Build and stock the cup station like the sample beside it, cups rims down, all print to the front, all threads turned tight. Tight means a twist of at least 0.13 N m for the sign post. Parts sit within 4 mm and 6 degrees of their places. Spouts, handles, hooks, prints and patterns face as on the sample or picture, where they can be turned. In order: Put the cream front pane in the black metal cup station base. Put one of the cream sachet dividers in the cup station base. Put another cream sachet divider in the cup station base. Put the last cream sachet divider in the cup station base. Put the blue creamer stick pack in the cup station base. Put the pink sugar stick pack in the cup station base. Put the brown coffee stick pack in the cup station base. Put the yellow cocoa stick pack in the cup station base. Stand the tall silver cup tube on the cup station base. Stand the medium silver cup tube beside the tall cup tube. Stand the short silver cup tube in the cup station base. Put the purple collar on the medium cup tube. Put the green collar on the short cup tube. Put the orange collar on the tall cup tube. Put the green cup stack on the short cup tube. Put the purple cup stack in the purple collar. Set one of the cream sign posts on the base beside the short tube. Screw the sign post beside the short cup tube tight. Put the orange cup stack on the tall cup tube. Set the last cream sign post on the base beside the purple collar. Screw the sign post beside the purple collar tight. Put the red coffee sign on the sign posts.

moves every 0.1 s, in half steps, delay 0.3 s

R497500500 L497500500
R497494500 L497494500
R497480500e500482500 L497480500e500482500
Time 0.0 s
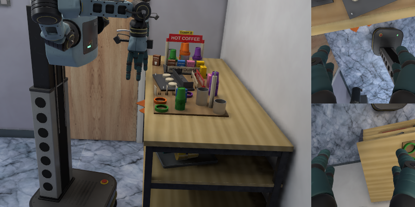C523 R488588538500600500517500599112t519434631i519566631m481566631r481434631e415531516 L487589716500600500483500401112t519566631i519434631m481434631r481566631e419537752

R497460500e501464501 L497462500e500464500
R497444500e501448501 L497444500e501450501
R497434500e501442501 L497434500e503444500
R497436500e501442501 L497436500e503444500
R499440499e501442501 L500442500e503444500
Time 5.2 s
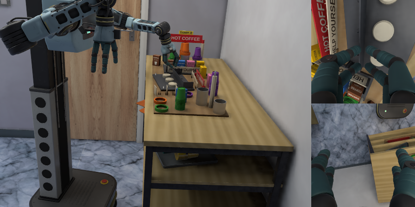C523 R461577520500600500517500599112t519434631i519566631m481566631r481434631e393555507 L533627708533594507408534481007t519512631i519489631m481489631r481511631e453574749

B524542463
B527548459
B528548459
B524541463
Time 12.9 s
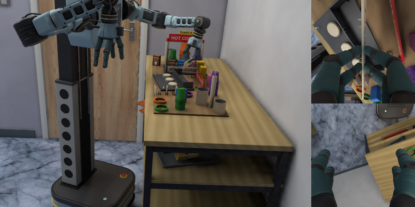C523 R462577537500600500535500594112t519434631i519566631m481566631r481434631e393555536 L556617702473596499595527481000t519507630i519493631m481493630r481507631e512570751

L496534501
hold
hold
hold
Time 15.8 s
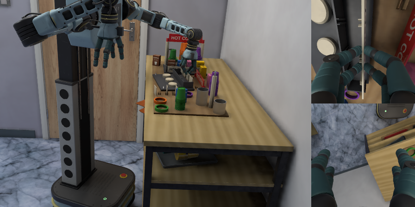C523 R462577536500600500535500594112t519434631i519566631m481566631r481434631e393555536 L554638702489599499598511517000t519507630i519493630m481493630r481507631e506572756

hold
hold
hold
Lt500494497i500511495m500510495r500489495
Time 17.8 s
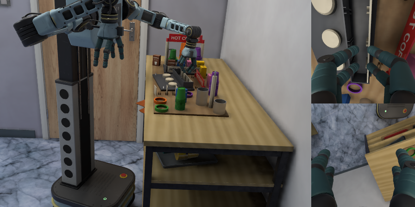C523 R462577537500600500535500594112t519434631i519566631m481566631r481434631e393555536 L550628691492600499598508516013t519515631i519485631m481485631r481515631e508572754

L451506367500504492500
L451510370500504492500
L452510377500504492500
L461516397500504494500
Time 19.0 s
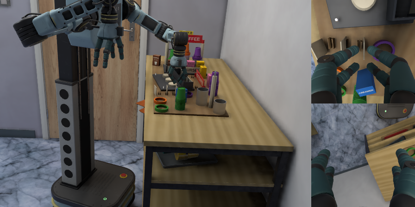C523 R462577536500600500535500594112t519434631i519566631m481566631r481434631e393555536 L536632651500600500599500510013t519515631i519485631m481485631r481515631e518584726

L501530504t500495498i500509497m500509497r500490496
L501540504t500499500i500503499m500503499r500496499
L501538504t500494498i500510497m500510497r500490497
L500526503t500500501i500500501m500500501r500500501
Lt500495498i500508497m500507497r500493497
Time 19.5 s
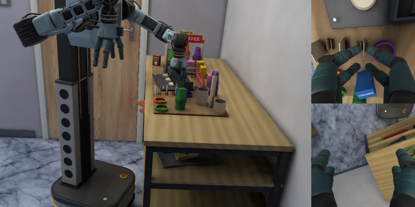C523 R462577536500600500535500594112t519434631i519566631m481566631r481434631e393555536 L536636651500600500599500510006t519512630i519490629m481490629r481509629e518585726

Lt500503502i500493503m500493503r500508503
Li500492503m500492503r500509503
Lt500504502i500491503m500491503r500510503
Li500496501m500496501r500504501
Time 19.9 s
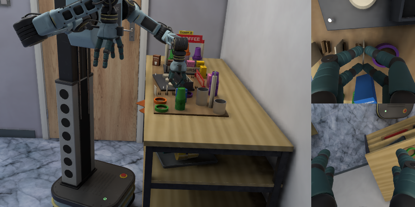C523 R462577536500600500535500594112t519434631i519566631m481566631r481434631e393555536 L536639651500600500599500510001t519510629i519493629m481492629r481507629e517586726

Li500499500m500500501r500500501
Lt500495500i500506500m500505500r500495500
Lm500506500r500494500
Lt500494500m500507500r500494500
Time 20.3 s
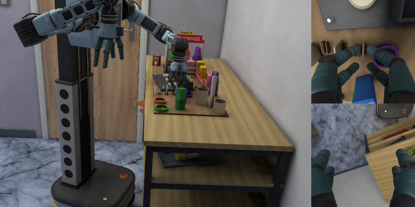C523 R462577536500600500535500594112t519434631i519566631m481566631r481434631e393555536 L537639651500600500599500510012t519513631i519486631m481485632r481515632e517586726

Lt500494500i500506500m500506500r500494500
Li500505500m500506500r500494500
Lt500496498i500507497m500506497r500494497
Lt500493495i500513493m500512493r500489493
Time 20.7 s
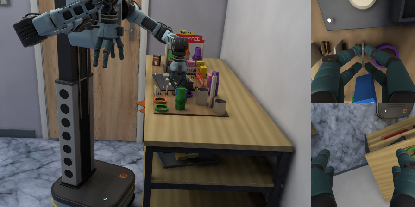C523 R462577536500600500535500594112t519434631i519566631m481566631r481434631e393555536 L537639651500600500599500510000t519507632i519491632m481492632r481509632e517586726

Lt500490494i500517490m500516490r500484491
Li500516491r500485492
Li500515492m500514493
hold
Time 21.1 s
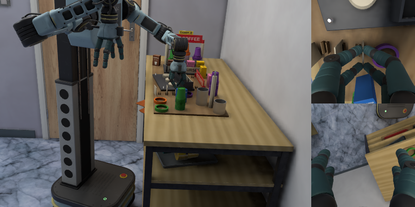C523 R462577536500600500535500594112t519434631i519566631m481566631r481434631e393555536 L537639651500600500599500510000t519507631i519493631m481493631r481507631e517586726

L497490503
L497474503
L500452508501508499500
L506428520500522497500
L510424532501540496500
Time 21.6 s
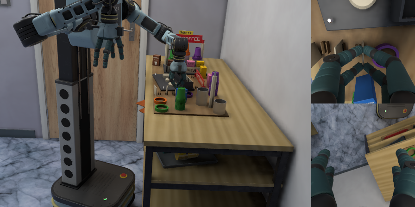C523 R462577536500600500535500594112t519434631i519566631m481566631r481434631e393555536 L536638651500600500599500510000t519507631i519493631m481493631r481507631e517586726

L515436548501556496500
L517456556504568496500
L520472562504572496500
L520484562504576496500
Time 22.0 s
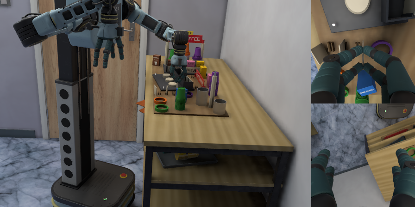C523 R462577536500600500535500594112t519434631i519566631m481566631r481434631e393555536 L538628654502600500600498496000t519507631i519493631m481493631r481507631e519581730

L520488562504576496500
L520492562506576494500
L520492562506576494500
L520492562507576496500
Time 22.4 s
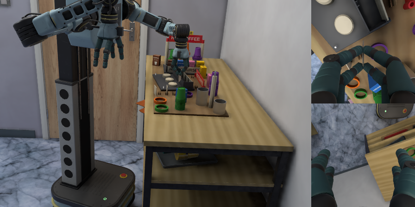C523 R462577536500600500535500594112t519434631i519566631m481566631r481434631e393555536 L541623664505600501590496456000t519507631i519493631m481493631r481507631e518576738

L520492562507576496500
L520492562508574494500
L520494559508574494500
L517502554508564494500
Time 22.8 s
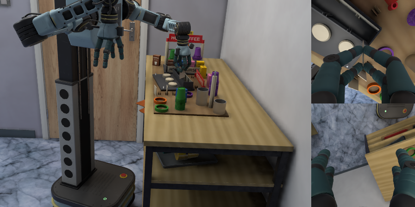C523 R462577536500600500535500594112t519434631i519566631m481566631r481434631e393555536 L545622674508600501563496422000t519507631i519493631m481493631r481507631e515571747

L513512541506550497500
L507516527504532499500
L503512514
hold
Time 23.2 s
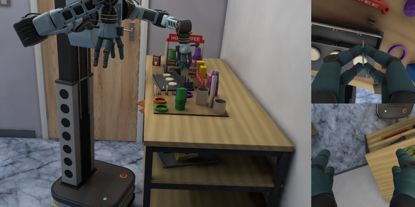C523 R462577536500600500535500594112t519434631i519566631m481566631r481434631e393555536 L549621683511599502528498404000t519507631i519493631m481493631r481507631e511567753

hold
hold
L499506501501502499500
L500512500503502497500
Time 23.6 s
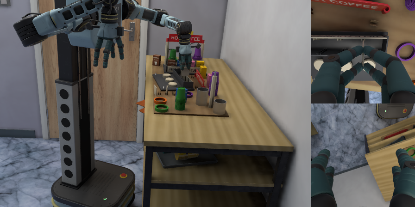C523 R462577536500600500535500594112t519434631i519566631m481566631r481434631e393555536 L549623686512599502518500402000t519507631i519493631m481493631r481507631e511567754

L500518500
L497518500
L496514501
L496508501500500500500
L499504501499500504500
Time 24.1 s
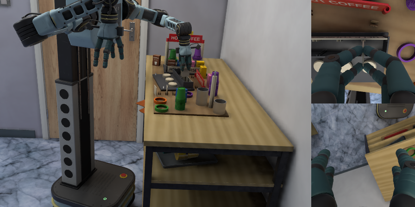C523 R462577536500600500535500594112t519434631i519566631m481566631r481434631e393555536 L550626685513599503517501401000t519507631i519493631m481493631r481507631e511568754

L501502501499500510500
L506502503497500517500
L509504503496500521500
L509512503
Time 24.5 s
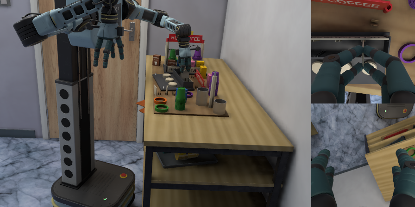C523 R462577536500600500535500594112t519434631i519566631m481566631r481434631e393555536 L549627685512599503517501401000t519507631i519493631m481493631r481507631e511569753

L506520503497500509500
L500534503
L499542501
L499540501
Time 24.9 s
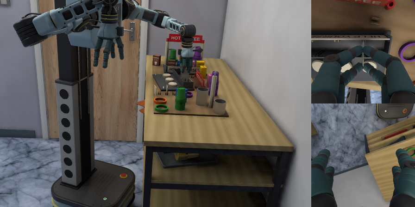C523 R463577536500600500535500594112t519434631i519566631m481566631r481434631e393555536 L551628686502600501517501401000t519507631i519493631m481493631r481507631e512569752

L499530501
L499518501
L499508501500500500500
hold
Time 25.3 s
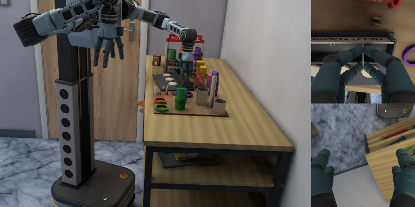C523 R462577536500600500535500594112t519434631i519566631m481566631r481434631e393555536 L551635686501600501517501401000t519507631i519493631m481493631r481507631e512572751

hold
hold
L499500501
hold
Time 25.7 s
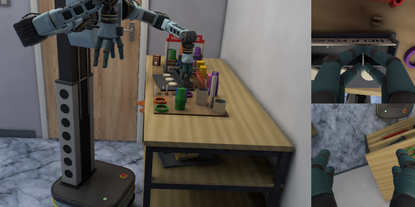C523 R462577536500600500535500594112t519434631i519566631m481566631r481434631e393555536 L551636686500600501517501401000t519507631i519493631m481493631r481507630e512572751

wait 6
Lt500493497i500511495m500510496r500490496
Lt500498499i500503499m500503499r500497499
Lt500501500i500499500m500499500r500501500
L499500501t500503500i500497500m500497500r500503500
Lt500505500i500496500m500495500r500505500
hold
Lt500502500
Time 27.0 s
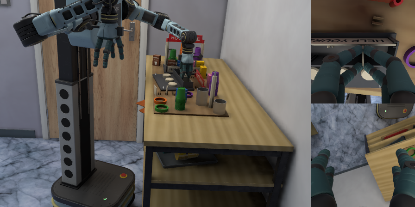C523 R462577536500600500535500594112t519434631i519566631m481566631r481434631e393555536 L551636686501600501517501401001t519508631i519491631m481492631r481508631e512572751

Lm500498500r500503500
L499496501
L496482499500504500500
L491466494500510500500t500501500r500499500
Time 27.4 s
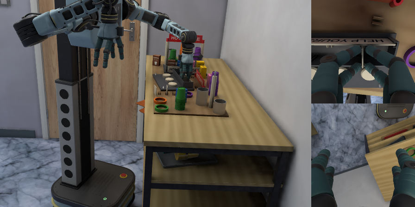C523 R462577536500600500535500594112t519434631i519566631m481566631r481434631e393555536 L551636686501600501517501401008t519512631i519488631m481489631r481512631e512572751

L474452480500524500500i500499500r500499500
L459450465500540500500m500499500
L446464452499552501500i500499500r500501500
L442480448499560501500
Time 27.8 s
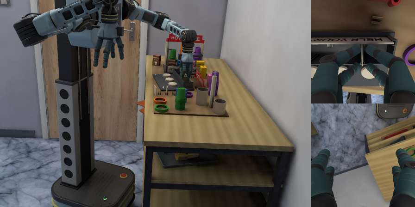C523 R462577536500600500535500594112t519434631i519566631m481566631r481434631e393555536 L550633685501600501513501401008t519512631i519488631m481488631r481513630e512571751

L437492447500562503500r500501501
L437500447499562501500
L437502447499562501500
L437504447499562501500
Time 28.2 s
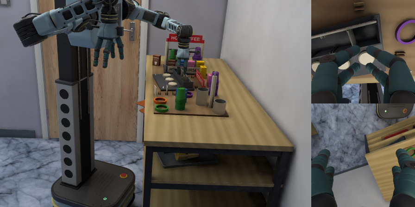C523 R462577536500600500535500594112t519434631i519566631m481566631r481434631e393555536 L542627677501600501484501401010t519513631i519487631m481487631r481513631e514571748

L439502445500562500500
L439504445500562500500
L439502445499562501500
L437504447499562501500
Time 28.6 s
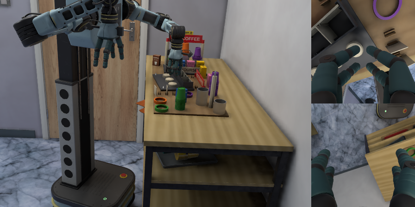C523 R462577536500600500535500594112t519434631i519566631m481566631r481434631e393555536 L530628667500600500447500415010t519513631i519487631m481487631r481514631e517574742

L437502447499562501500
L437504447499562501500
L437504447499560501500
L442508448500558500500
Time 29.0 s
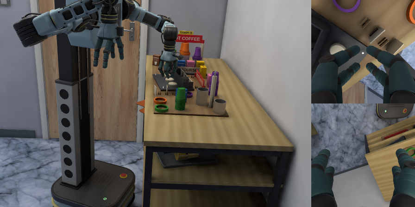C523 R462577536500600500535500594112t519434631i519566631m481566631r481434631e393555536 L521628659500600500423500436010t519513631i519487631m481487631r481514631e519576734

L453516459500548500500
L466522472500534500500
L480518486499520501500
hold
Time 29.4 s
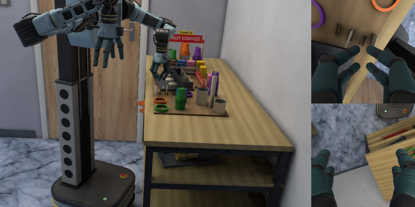C523 R462577536500600500535500594112t519434631i519566631m481566631r481434631e393555536 L512629650500600500406500466010t519513631i519487631m481487631r481514631e522579725

hold
hold
hold
L499514501500498500500
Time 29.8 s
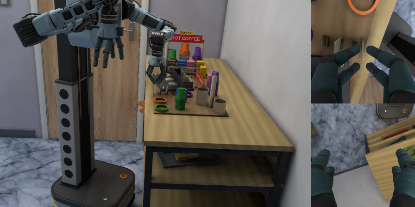C523 R462577536500600500535500594112t519434631i519566631m481566631r481434631e393555536 L508632647500600500403500477010t519513631i519487631m481487631r481514631e522580723

L499530501
L499540501499498499500
L500538503
L500526503
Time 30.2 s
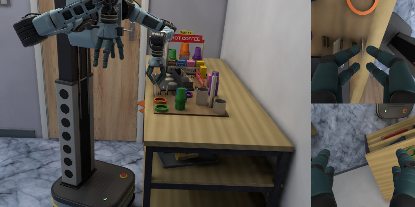C523 R462577536500600500535500594112t519434631i519566631m481566631r481434631e393555536 L508635647499600500403500477010t519513631i519487631m481487631r481514631e521581723

hold
L499504501500500500500
hold
hold
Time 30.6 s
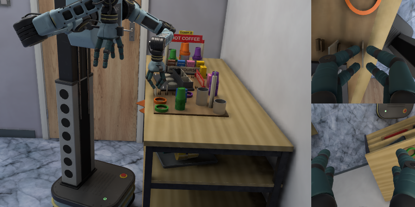C523 R462577536500600500535500594112t519434631i519566631m481566631r481434631e393555536 L508639647500600500403500476010t519513631i519487631m481487631r481514631e520582723

hold
Lt500496500i500505500m500504500r500494500
hold
Lt500496500i500505500m500504500r500494500
Lt500495500i500505499m500504500r500494499
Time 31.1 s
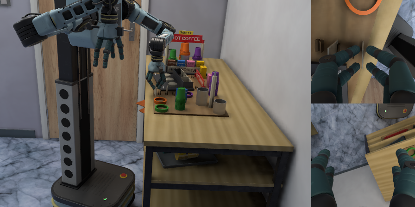C523 R462577536500600500535500594112t519434631i519566631m481566631r481434631e393555536 L508639647500600500403500476010t519513631i519487631m481487631r481514631e520582723

Li500505499m500504500
Lt500499499i500503498m500502499
Lt500496497i500509496m500508496r500491496
Lt500492496i500515493m500514493r500485493
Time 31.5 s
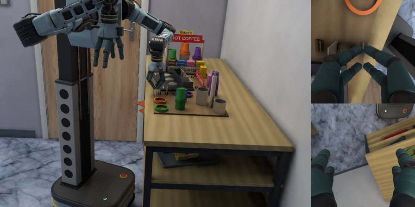C523 R462577536500600500535500594112t519434631i519566631m481566631r481434631e393555536 L508639647500600500403500476000t519508631i519492631m481491631r481507632e520582723

Lt500490495i500516492m500516492r500484491
hold
Lm500515493r500485492
Lt500491496
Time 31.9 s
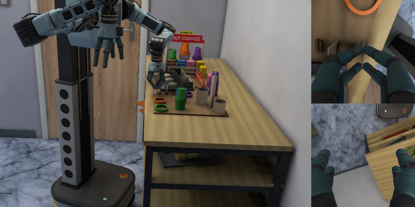C523 R462577536500600500535500594112t519434631i519566631m481566631r481434631e393555536 L508639647500600500403500476000t519507630i519493631m481492630r481506631e520582723

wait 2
L500484503
L500464506500498500500
L506440514500492500500
L514424525500482497500
